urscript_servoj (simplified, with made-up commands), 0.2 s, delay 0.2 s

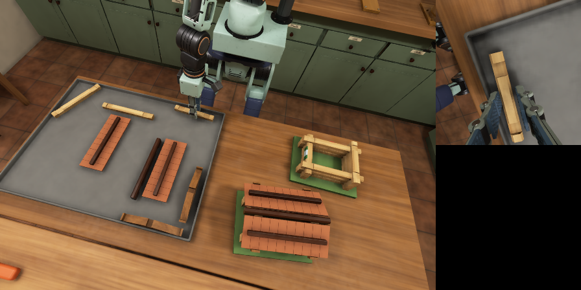R joints 13 27 -4 133 6 20 -110, 360 -98 38, 0 0 -100, 100 -4 0, 26. Torso joints 414. Base. Camera 840 53 671, -49 -5 -87, -23 97 8
servoj([0.2313, 0.4662, -0.0675, 2.3292, 0.1008, 0.3458, -1.9178])
rq_move(207)
set_torso([0.414])
set_base([0.000, 0.000, 0.0000])

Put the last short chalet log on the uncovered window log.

servoj([0.2369, 0.4832, -0.0619, 2.3294, 0.1035, 0.3279, -1.9206])
